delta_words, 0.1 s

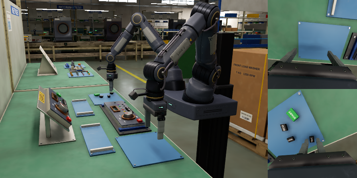R -157 436 1723, 0 100 0, 6 0 100, 28. L 78 381 882, 0 100 0, -33 0 94, 110. Base. Camera 1302, 0 24 97, 100 -1 0

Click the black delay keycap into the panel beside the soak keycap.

R right 1 down 1 near 2 L right 0 open 1 B500500500
